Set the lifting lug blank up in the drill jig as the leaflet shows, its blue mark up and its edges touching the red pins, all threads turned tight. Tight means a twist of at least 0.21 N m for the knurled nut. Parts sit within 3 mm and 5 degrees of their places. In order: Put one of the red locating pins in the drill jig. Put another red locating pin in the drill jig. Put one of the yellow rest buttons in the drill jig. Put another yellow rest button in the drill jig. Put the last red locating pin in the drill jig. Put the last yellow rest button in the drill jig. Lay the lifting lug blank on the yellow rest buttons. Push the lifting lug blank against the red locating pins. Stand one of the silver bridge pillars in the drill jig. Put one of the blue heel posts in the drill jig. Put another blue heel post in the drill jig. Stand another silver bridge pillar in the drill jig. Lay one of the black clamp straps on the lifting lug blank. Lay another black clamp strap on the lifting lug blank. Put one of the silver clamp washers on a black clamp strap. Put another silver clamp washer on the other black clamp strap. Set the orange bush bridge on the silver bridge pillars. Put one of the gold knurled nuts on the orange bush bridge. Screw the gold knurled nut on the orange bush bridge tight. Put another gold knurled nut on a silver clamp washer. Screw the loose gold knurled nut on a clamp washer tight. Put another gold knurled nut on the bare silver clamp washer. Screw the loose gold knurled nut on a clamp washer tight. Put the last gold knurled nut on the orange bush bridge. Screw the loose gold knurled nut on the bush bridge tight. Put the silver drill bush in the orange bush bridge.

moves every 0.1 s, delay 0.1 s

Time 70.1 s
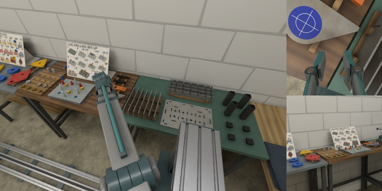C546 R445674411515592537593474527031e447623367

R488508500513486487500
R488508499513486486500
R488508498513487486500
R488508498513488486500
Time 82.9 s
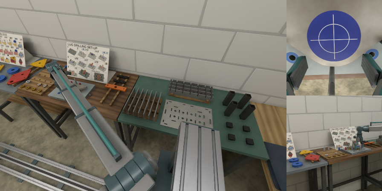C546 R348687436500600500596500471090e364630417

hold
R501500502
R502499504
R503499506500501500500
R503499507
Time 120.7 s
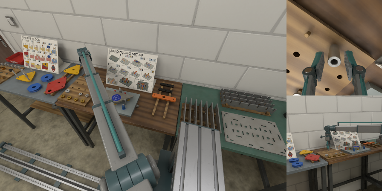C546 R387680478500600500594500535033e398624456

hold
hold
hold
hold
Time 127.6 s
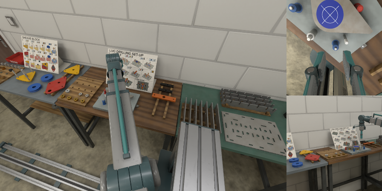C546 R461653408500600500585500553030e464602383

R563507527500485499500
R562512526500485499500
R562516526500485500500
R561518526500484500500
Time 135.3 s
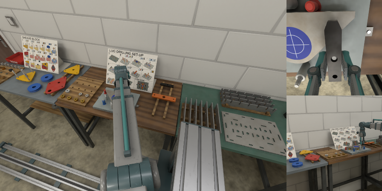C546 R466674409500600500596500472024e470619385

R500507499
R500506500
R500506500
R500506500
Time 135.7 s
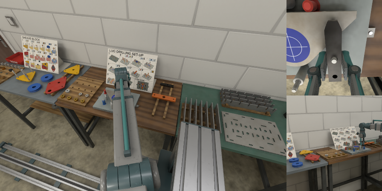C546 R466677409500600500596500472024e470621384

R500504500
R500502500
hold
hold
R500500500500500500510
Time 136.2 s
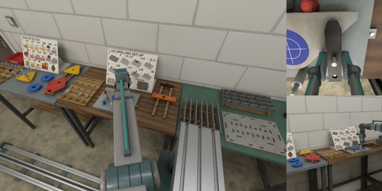C546 R466678409500600500596500472024e470622384

R500500500500500500508
hold
hold
hold
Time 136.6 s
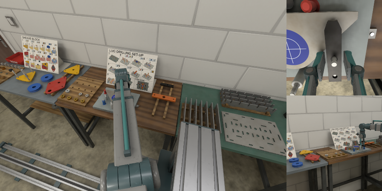C546 R466678409500600500596500472033e470622385

R501492500500499500500
R502482501500498500500
R513473508500493500500
R526470517500487500500
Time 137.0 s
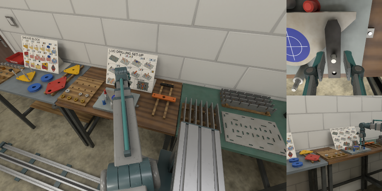C546 R467675409500600500596500473033e470620385

R540477524500481500500
R546486528500478500500
R547496528500477499500
R546501528500477499500
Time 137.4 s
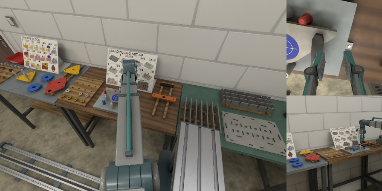C546 R482667419500600500600500499033e483613394

R544504527500477499500
R542505526500477500506
R541506525500477500500
R540507524500477500500
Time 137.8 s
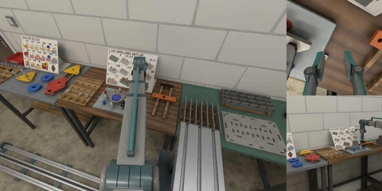C546 R497669428500600500596500526033e496614403

R539507524500477499500
R539506524500477499500
R539506524500477499500
R539506524500477500500
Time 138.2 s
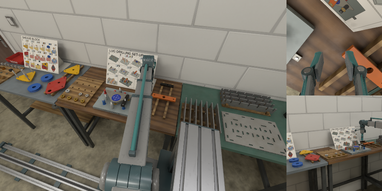C546 R509671435500600500587500549039e504616410

R539507524500478500500
R539507524500477500500
R541507525500477500500
R543507526500477500500
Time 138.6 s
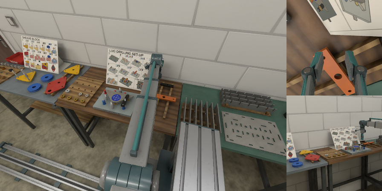C546 R522673444500600500571501571039e516618418

R545508527501477500500
R547508528501477499500
R547510528500479499500
R546512528500481499500
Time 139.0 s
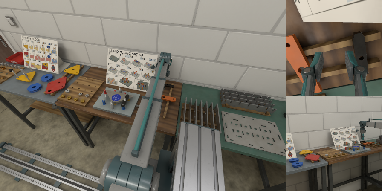C546 R538676453500600500548500588039e530620428

R536514523500485500500
R525514515500489500500
R513510508
hold
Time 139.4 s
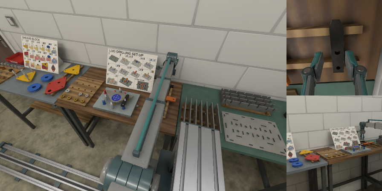C546 R550681460500600500532501595039e542624436

R502502501
hold
hold
R499507501
R499514502
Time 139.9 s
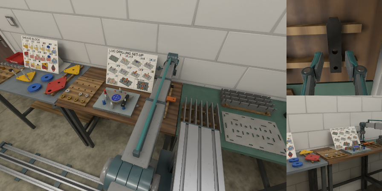C546 R551681461500600500532500595039e543625437

R499516502
R500514501
hold
hold
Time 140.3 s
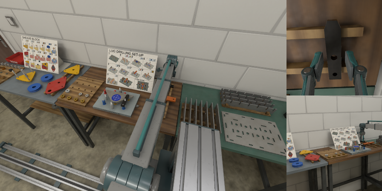C546 R551686461500600500532500595039e543629438

hold
R500500500500500500475
hold
hold
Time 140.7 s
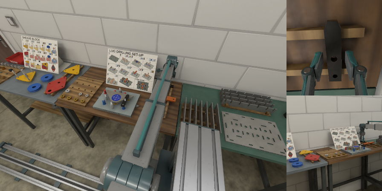C546 R551687461500600500532500595036e543630438

hold
hold
hold
hold
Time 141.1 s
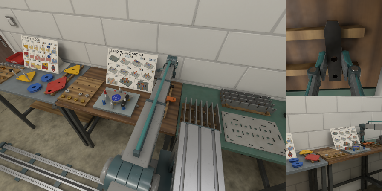C546 R551687461500600500532500595025e543630438

hold
R497490495501502500500
R492480488501504500500
R482473474500509500500
R472474461500512500500
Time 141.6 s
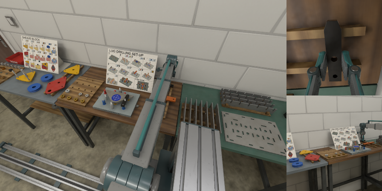C546 R549683459500600500534500594024e542627436

R464480452500516500500
R459485448500518500500
R455489449500519500500
R452492451499520501500
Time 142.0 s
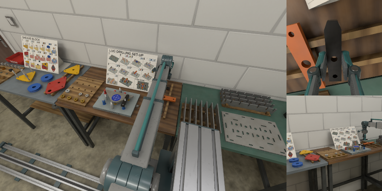C546 R535676440501600500554499584024e528620416

R449492454499521501500
R448492457500523501500
R446492461500523500500
R445492465500523500500
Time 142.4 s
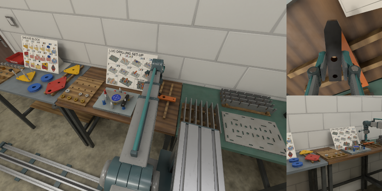C546 R519674427500600500572500569024e516619404

R443492470500523500500
R442492474500523501500
R440492478500523501500
R439492482500523501500
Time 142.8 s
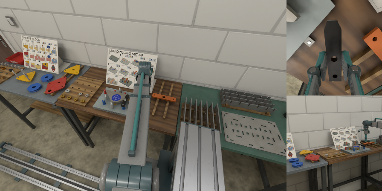C546 R499671417501600500588499547024e499617393

R437492487500523501500
R436492491499523501500
R434493496499523501500
R433493500500523501500
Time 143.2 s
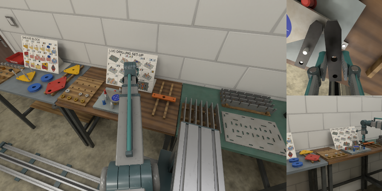C546 R477669412500600500598500521024e481615387

R432492504500522501500
R432492507500521501500
R432494511500520501500
R434496514500519500500
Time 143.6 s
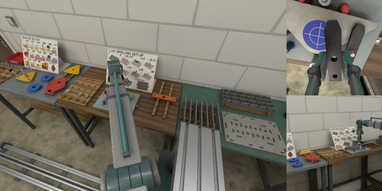C546 R454666414500600500600500494024e462613389

R438501516500517500500
R446506516500514501500
R461511513500510501500
R477512508500506501500
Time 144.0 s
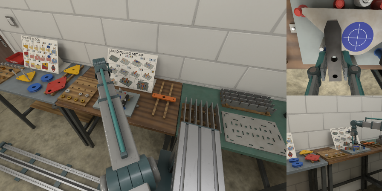C546 R431668419500600500596500474024e441613396

R490509504
R496504501
hold
hold
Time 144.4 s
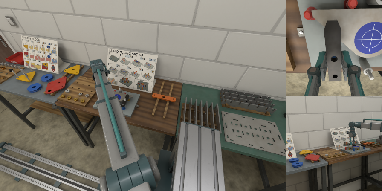C546 R429670420499600500596501471024e438616398

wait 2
R501501500500501500500
R501502501
R500504501
R500505500
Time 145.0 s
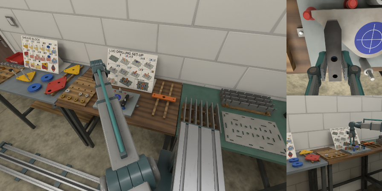C546 R429671421499600500596501471024e439616398

R500506500
R500506500
R500506500
R500506500
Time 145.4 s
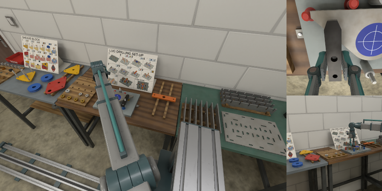C546 R429674421499600500596501470024e439618398

R500507499
R500507500
R500506500
R500506500
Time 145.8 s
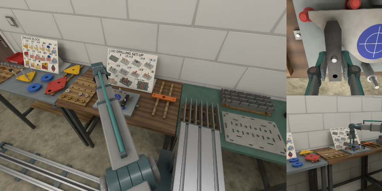C546 R429676421499600500596500470024e438620398

R500506500
R500506500
hold
hold
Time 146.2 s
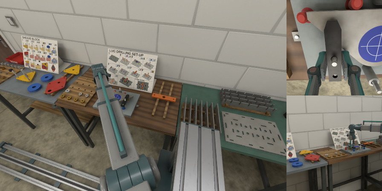C546 R429678421499600500596501470024e438622398

hold
R500501500500500500510
R500501500500500500508
hold
hold
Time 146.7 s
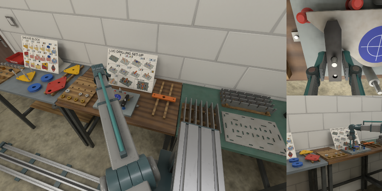C546 R429678421499600500596501470032e438622398

R500497500
R500488500500499500500
R495478501500497500500
R482471504500494500500
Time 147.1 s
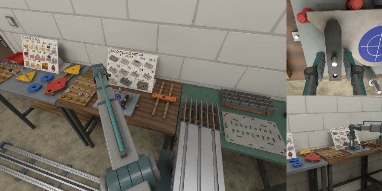C546 R429676421499600500596501471033e438620398

R467470508500491500500
R454479513500488499500
R446488515500487499507
R441498516500485500500
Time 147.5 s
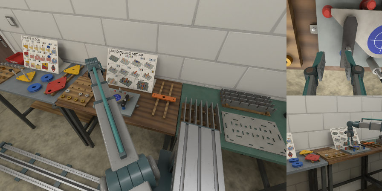C546 R419668423500600500598500480033e430613401

R439503516500484500500
R440507516500483501500
R441511516500483500500
R442515516500484501500
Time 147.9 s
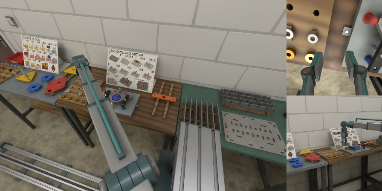C546 R399668429500600500600500499040e411613407

R445520515500486500500
R453525512500488500500
R464528509500490500500
R478525505500493501500
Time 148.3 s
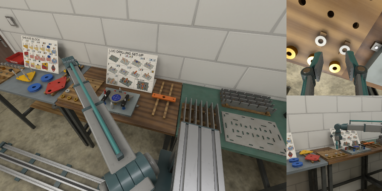C546 R380674434501600500599499516040e393619414

R489520503
hold
hold
R500501500
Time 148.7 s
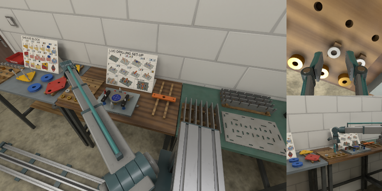C546 R374682435500600500597500522040e388625415

hold
hold
R500505500
R500509499501499500500
R500511499
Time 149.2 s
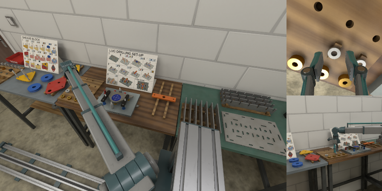C546 R374682435500600500597500522040e389626415

R500509499
R500505500
hold
hold
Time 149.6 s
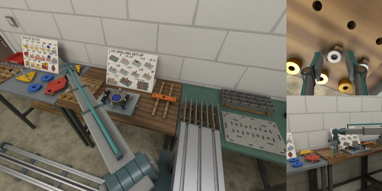C546 R374686435500600500597500523040e388628415

R500500500500500500475
hold
hold
hold
hold
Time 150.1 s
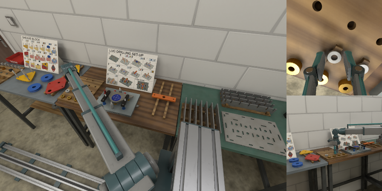C546 R374686435500600501597500523028e388629415

hold
hold
hold
R506491499
R514482497
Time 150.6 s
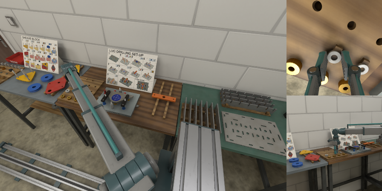C546 R374686435500600500597500523025e389628415

R530475492500498500500
R544475488500497500500
R554478485500496500500
R559480485500496500500
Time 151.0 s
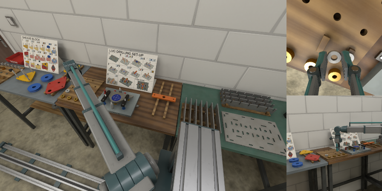C546 R382679433500600501597500525025e396622412

R560482484500495499500
R561482484500495499500
R561482484500495499500
R561484484500496500500
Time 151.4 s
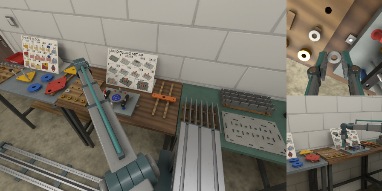C546 R403672428500600501595500530025e415617405

R557490485500496500500
R550497487
R536505490500498499500
R522510494
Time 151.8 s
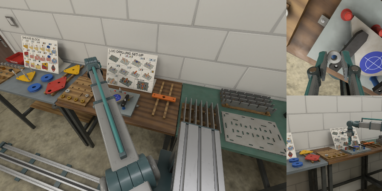C546 R423668422499600501594500535025e433613399

R510509498500499499500
hold
hold
R500500500
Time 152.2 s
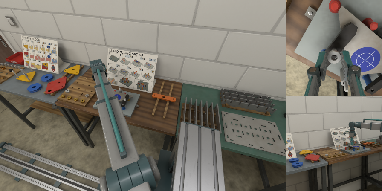C546 R429671421500600501593499536025e438616397

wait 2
R500501500
R500503500
R500505500
R500506500
R500507499
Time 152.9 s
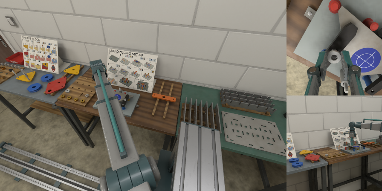C546 R429671421500600501593499536025e438616397

R500507499
R500507500
R500507500
R500507500
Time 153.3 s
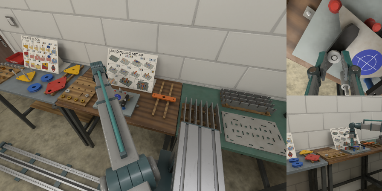C546 R429674421500600501593499536025e438618397

hold
R500502500
hold
hold
R500501500500500500510
